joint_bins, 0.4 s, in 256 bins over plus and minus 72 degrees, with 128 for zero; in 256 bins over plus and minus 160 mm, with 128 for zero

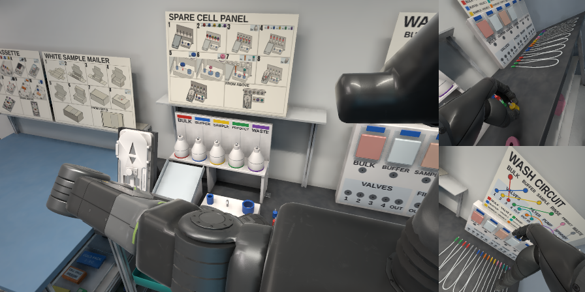R joints 110 44 -58 97 -100 110 -132, 449 -228 1345, 0 0 -100, 100 0 0, 96, tips 15 -12 123, 21 106 124, 4 106 125, -13 107 122, -28 104 102. L joints 67 75 -111 125 -3 -14 77, 338 192 879, 13 -27 -95, -76 59 -27, 9, tips 15 -35 124, 23 -58 125, 6 -58 125, -9 -41 57, -21 -40 52. Torso joints 363. Base. Camera -209 125 1567, 80 28 -53, 32 -95 -2

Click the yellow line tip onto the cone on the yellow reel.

128 128 128 128 128 128 128 255 128 128 128 128 128 128 128 128 128 128 128 128 128 128 128 142 133 129 131 151 109 128 0 128 128 128 128 128 128 128 128 128 128 126 127 127 127 127 128 128 128 128
